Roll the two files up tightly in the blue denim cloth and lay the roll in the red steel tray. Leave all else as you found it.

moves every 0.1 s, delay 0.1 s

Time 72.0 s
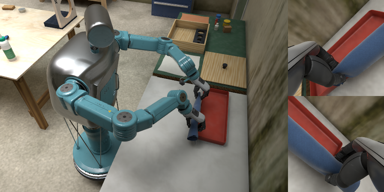C546 R565719411500600500595500470023t515526624i521563625m504564626e484663371 L580717459500600500405500530003t516466625i521448626m505449626e532682535

hold
B501501500
B503503500
B504504500
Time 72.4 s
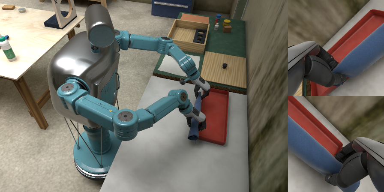C546 R565719411500600500595500470023t515526624i521563625m504564626e485663372 L580717459500600500405500530003t516466625i521448626m505449626e533682535

B502503500
hold
hold
hold
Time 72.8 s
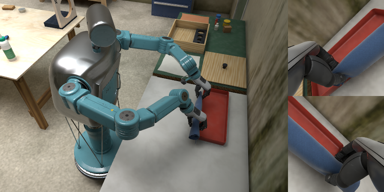C546 R566719412500600500595500470023t515526624i521563625m504564626e486663373 L582717460500600500405500530003t516466625i521448626m505449626e534682536

hold
hold
hold
R500501511 L500501512
R501503523 L501503524
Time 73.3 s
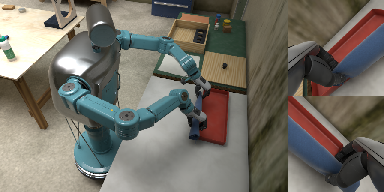C546 R566719412500600500595500470023t515526624i521563625m504564626e486663372 L582717460500600500405500530003t516466625i521448626m505449626e534682536

R503504532 L504505534
R506505534 L507506536
R510505532 L512506533
R515505528 L518505527
